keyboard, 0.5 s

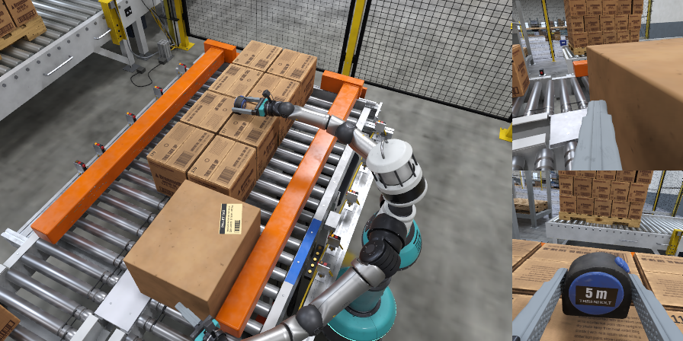R -79 1115 1349, -90 18 39, 40 0 92, 72. L -239 1190 463, -74 12 66, 66 -5 75, 0. Camera 2165, 0 76 65, 100 0 0

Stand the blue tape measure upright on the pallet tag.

R> d5 r27 s11 x10
